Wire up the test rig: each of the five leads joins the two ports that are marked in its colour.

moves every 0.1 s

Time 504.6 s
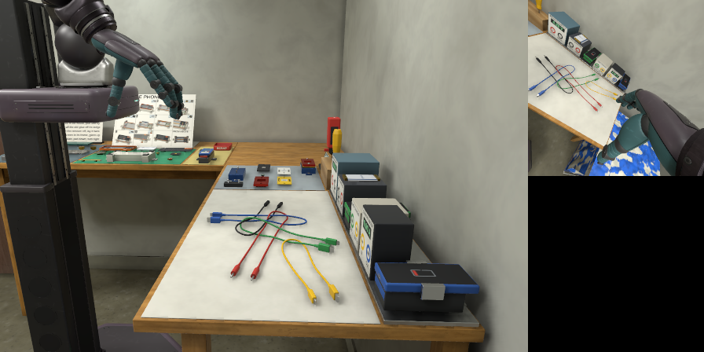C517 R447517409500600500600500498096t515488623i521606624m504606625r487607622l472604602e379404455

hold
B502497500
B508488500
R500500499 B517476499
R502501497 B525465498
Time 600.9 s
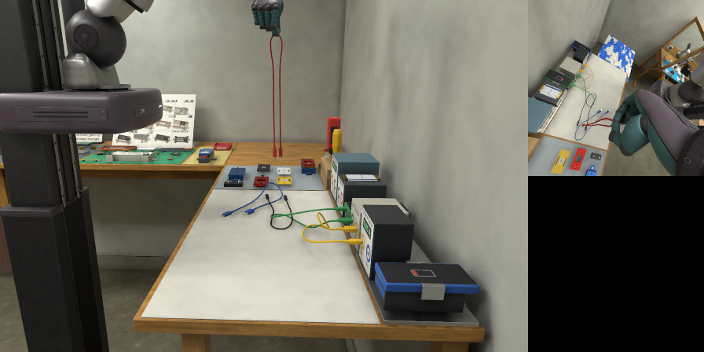C517 R507478513509598519480521404000t518539607i519551608m507545563r490543556l478542551e468417451

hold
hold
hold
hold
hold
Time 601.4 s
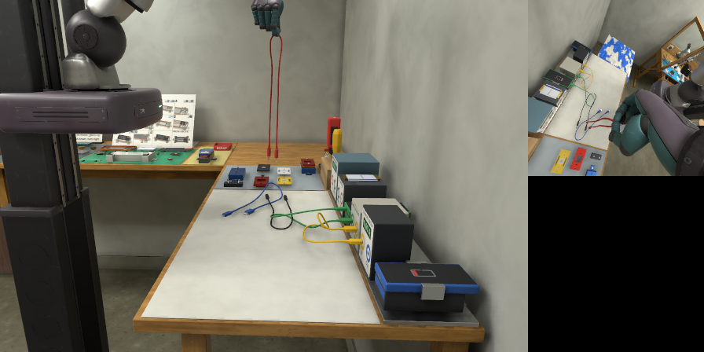C517 R507478513509598519480521404000t518539607i519551608m507545563r490543556l478542551e468417451

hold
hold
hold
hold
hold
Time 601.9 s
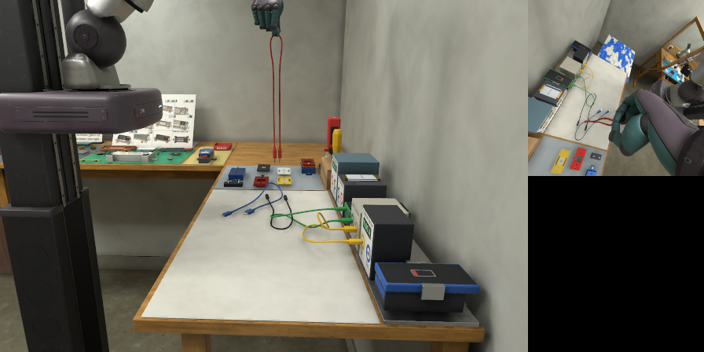C517 R507478513509598519480521404000t518539607i519551608m507545563r490543556l478542551e468417451

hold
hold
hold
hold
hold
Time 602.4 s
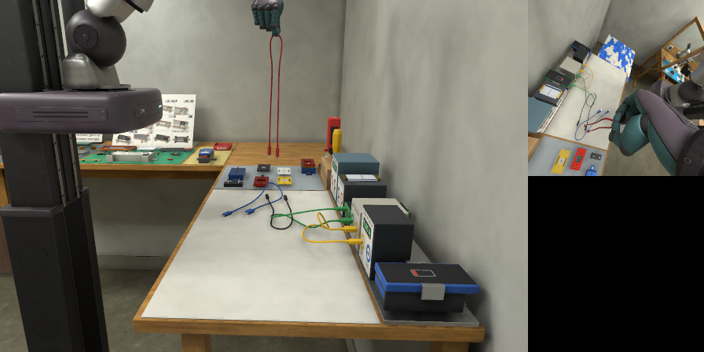C517 R507478513509598519480521404000t518539607i519551608m507545563r490543556l478542551e468417451

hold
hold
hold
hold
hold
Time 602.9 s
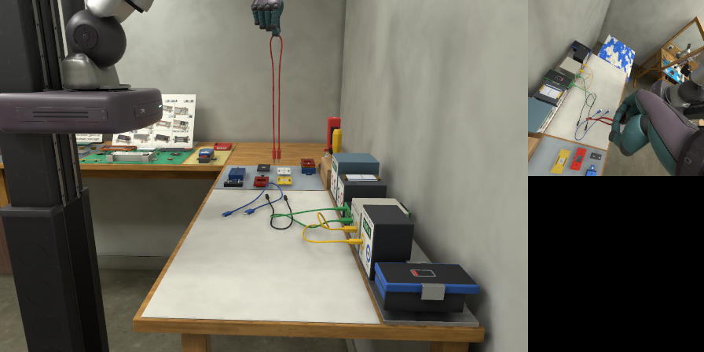C517 R507478513509598519480521404000t518539607i519551608m507545563r490543556l478542551e468417451

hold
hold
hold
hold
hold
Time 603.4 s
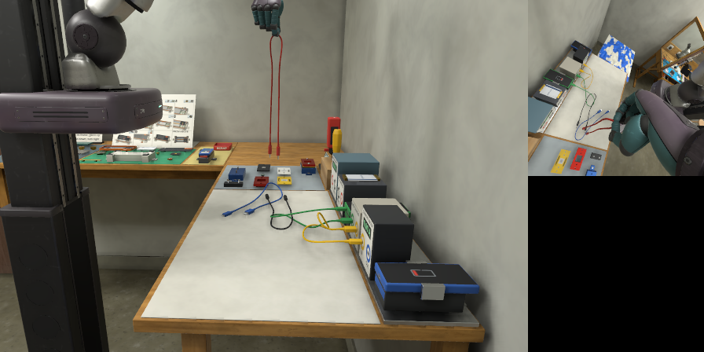C517 R507478513509598519480521404000t518539607i519551608m507545563r490543556l478542551e468417451

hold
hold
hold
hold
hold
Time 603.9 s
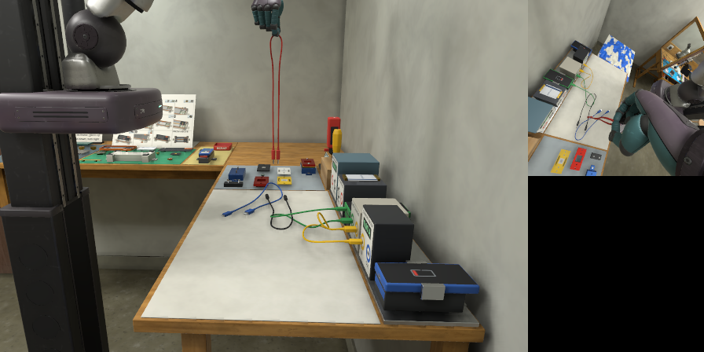C517 R507478513509598519480521404000t518539607i519551608m507545563r490543556l478542551e468417451

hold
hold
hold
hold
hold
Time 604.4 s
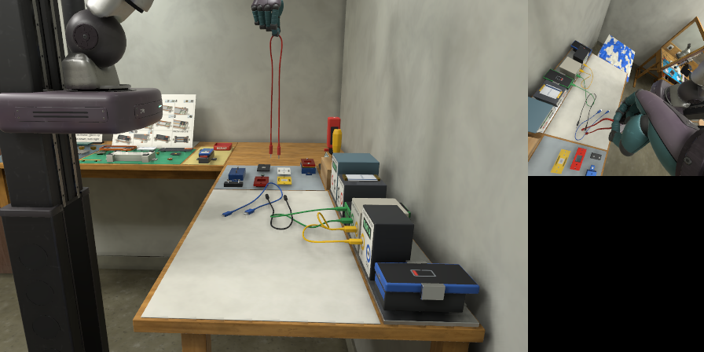C517 R507478513509598519480521404000t518539607i519551608m507545563r490543556l478542551e468417451

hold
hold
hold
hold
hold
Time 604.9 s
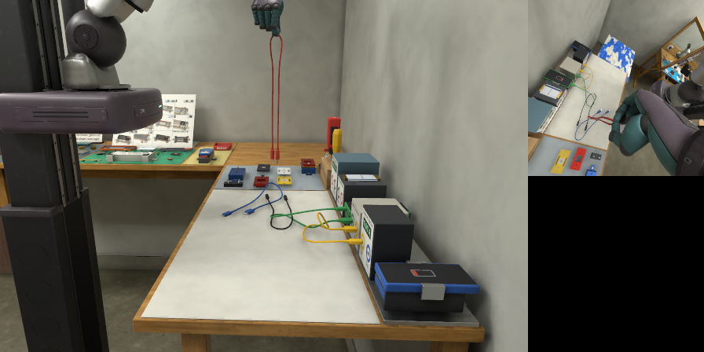C517 R507478513509598519480521404000t518539607i519551608m507545563r490543556l478542551e468417451

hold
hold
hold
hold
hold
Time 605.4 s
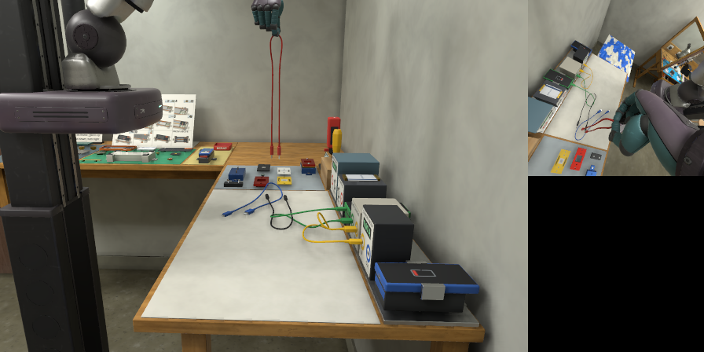C517 R507478513509598519480521404000t518539607i519551608m507545563r490543556l478542551e468417451

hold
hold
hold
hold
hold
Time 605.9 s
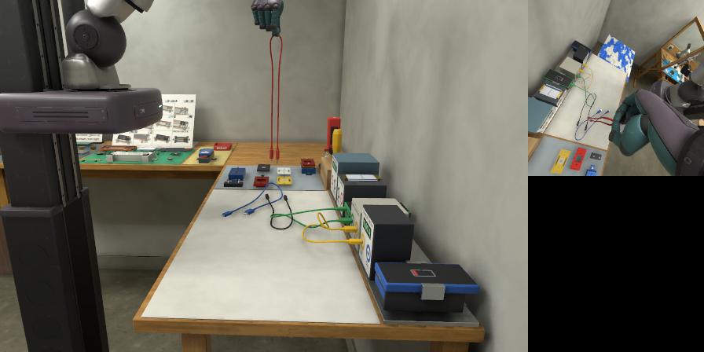C517 R507478513509598519480521404000t518539607i519551608m507545563r490543556l478542551e468417451

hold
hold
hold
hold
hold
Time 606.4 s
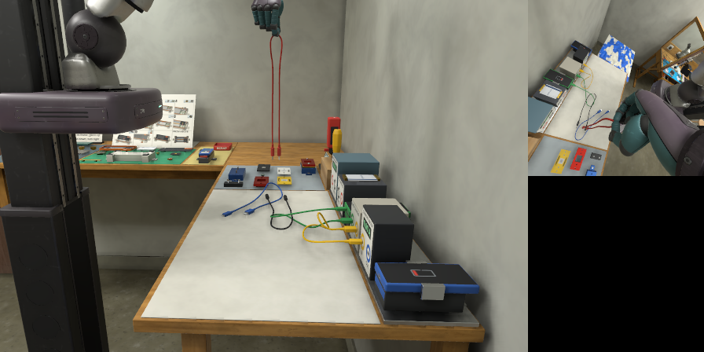C517 R507478513509598519480521404000t518539607i519551608m507545563r490543556l478542551e468417451

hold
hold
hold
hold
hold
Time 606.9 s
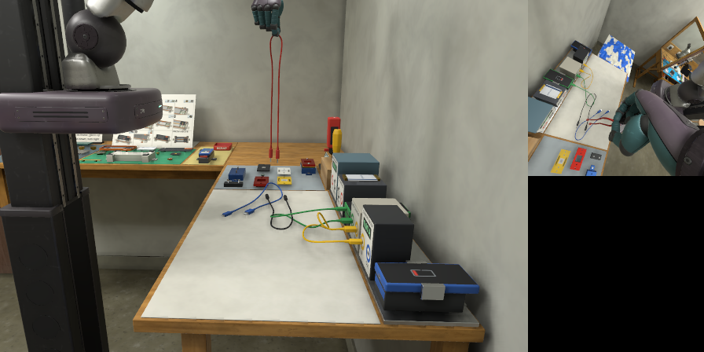C517 R507478513509598519480521404000t518539607i519551608m507545563r490543556l478542551e468417451

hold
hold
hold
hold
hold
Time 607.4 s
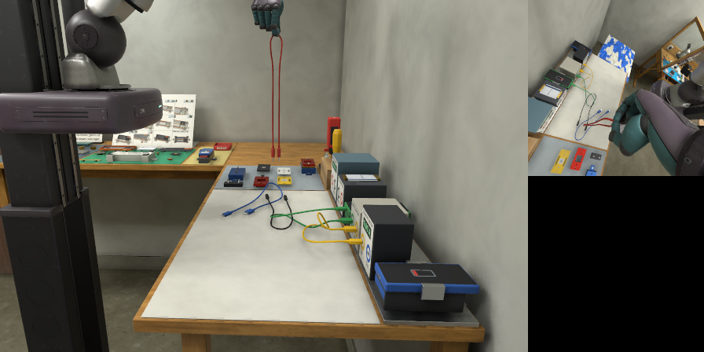C517 R507478513509598519480521404000t518539607i519551608m507545563r490543556l478542551e468417451

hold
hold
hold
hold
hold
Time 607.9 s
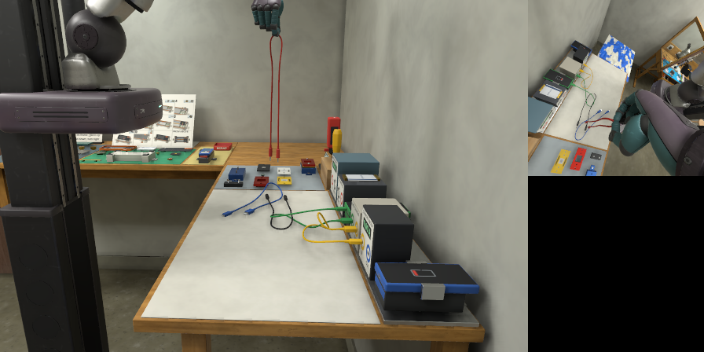C517 R507478513509598519480521404000t518539607i519551608m507545563r490543556l478542551e468417451

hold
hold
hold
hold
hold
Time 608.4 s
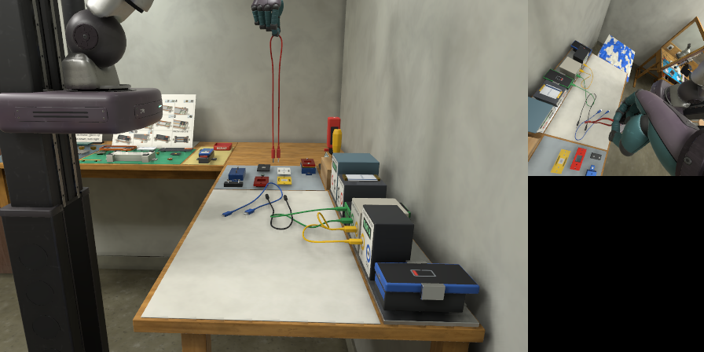C517 R507478513509598519480521404000t518539607i519551608m507545563r490543556l478542551e468417451

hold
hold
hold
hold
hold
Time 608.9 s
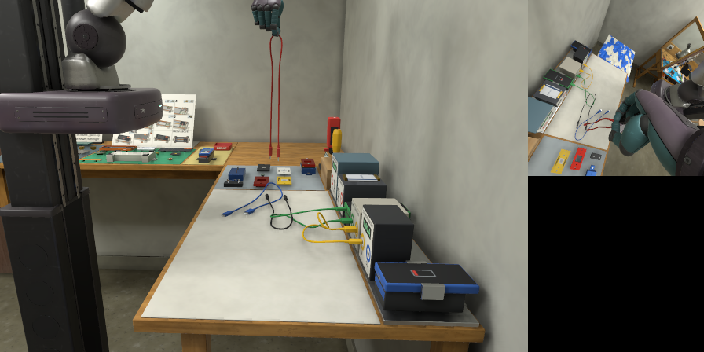C517 R507478513509598519480521404000t518539607i519551608m507545563r490543556l478542551e468417451

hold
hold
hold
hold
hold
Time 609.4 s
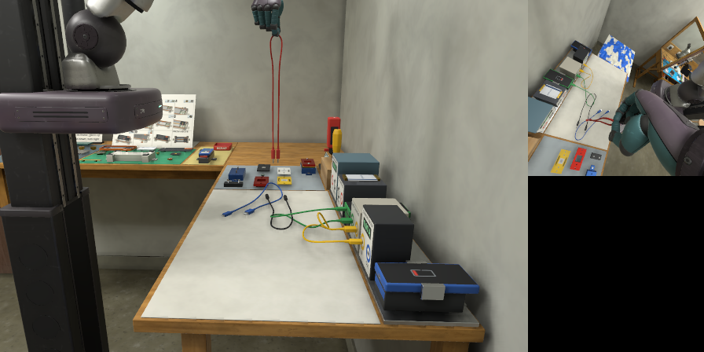C517 R507478513509598519480521404000t518539607i519551608m507545563r490543556l478542551e468417451

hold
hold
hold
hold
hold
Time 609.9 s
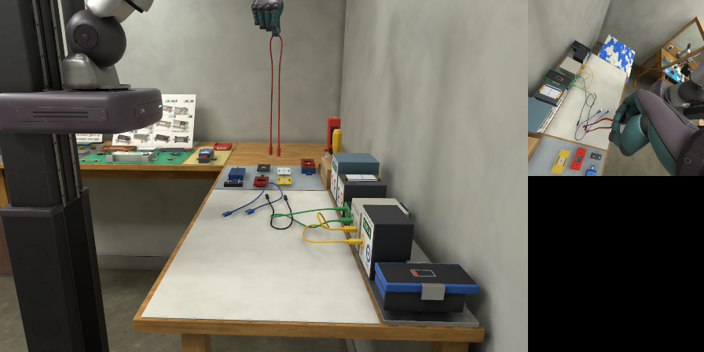C517 R507478513509598519480521404000t518539607i519551608m507545563r490543556l478542551e468417451

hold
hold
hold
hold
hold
